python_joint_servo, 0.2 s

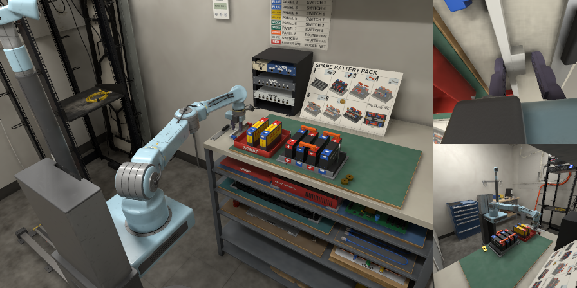R joints -23 90 -89 38 54 109 130, 769 79 16, -1 0 -100, 0 100 0, 35. Torso joints 581. Base. Camera -376 -724 836, 64 54 -54, 60 -80 -9
arm.servo_j([-0.410, 1.571, -1.554, 0.670, 0.938, 1.906, 2.265])
arm.gripper.move(0.035)
torso.move(0.581)
base.move(0.000, 0.000, 0.000)

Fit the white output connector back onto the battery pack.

arm.servo_j([-0.411, 1.571, -1.553, 0.671, 0.937, 1.906, 2.265])
arm.gripper.move(0.000)
